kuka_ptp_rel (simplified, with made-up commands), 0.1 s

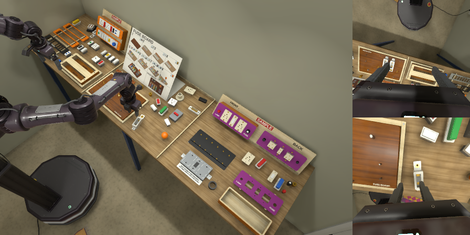R joints 97 58 -119 72 -69 10 104, 518 -454 88, 0 0 -100, 2 -100 0, 41. L joints 153 -3 -136 101 -29 53 -162, 443 -20 330, 0 0 -100, 0 100 0, 110. Torso joints 810. Base. Camera -35 -1055 1270, 46 26 -85, 50 -87 0

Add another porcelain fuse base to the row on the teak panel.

R: PTP_REL {A1 -1.38, A2 -0.43, A3 -0.21, A4 -1.54, A5 1.13, A6 0.40, A7 -1.02}
